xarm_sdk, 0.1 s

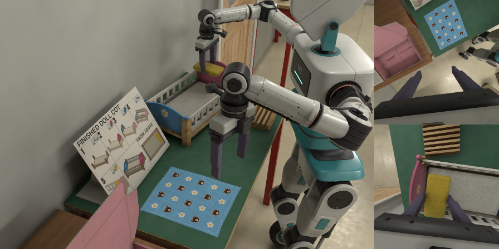R 422 -469 202, -7 -7 -100, 63 77 -10, 69. L 461 439 388, 1 0 -100, -73 -69 -1, 100. Base. Camera 619 1257 1103, -4 -81 -58, -100 6 0
right.set_servo_cartesian([421.7, -469.1, 202.3, -174.3, -0.2, 140.9])
right.set_gripper_position(458)
left.set_servo_cartesian([460.8, 438.5, 388.0, -179.7, -0.1, -46.5])
left.set_gripper_position(661)
base.move(0.0, 0.0, 0.0)

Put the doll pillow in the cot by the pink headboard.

right.set_servo_cartesian([420.6, -471.1, 192.3, -174.3, -0.2, 140.9])
right.set_gripper_position(413)
left.set_servo_cartesian([460.7, 438.6, 388.0, -179.7, -0.1, -46.5])
